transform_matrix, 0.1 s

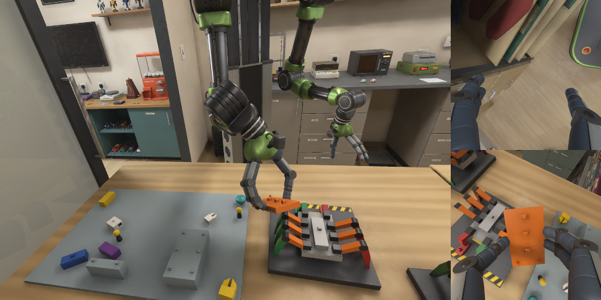R 545 -326 977, 57 -16 -80, -7 -99 15, 51, tips 0 -34 144, 12 35 146, -12 34 146. L 330 221 798, 42 0 -91, -91 0 -42, 126, tips 0 75 145, 12 -74 147, -12 -74 147. Base. Camera 841 -559 1312, -80 35 -48, 44 89 -8
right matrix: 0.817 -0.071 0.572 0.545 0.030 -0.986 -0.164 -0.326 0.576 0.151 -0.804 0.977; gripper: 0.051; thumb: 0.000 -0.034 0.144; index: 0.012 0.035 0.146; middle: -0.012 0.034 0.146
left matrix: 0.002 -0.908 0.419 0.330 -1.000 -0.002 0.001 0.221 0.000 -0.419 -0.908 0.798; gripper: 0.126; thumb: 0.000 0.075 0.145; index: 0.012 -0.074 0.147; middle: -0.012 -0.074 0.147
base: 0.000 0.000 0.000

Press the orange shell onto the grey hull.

right matrix: 0.899 -0.293 0.325 0.576 -0.275 -0.956 -0.100 -0.296 0.340 0.001 -0.941 0.977; gripper: 0.036; thumb: 0.000 0.002 0.130; index: 0.012 0.004 0.137; middle: -0.012 0.003 0.137
left matrix: 0.002 -0.908 0.418 0.330 -1.000 -0.002 0.000 0.221 0.001 -0.418 -0.908 0.798
